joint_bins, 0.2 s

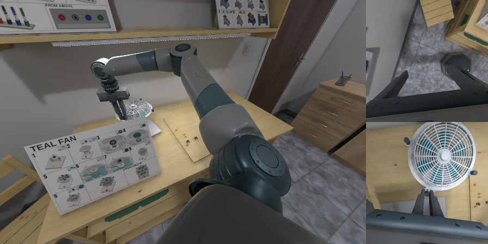R joints 108 43 -111 84 -76 83 84, 679 -327 187, 0 -1 -100, -71 -70 1, 15. L joints 14 116 5 110 121 -98 21, 378 533 386, 0 0 -100, 0 -100 0, 128. Torso joints 671. Base. Head -56 40. Camera 103 -69 605, 43 -63 -64, -83 -56 0

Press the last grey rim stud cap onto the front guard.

128 128 128 128 128 128 128 0 128 128 128 128 128 128 128 255 128 128 128 128 128 128
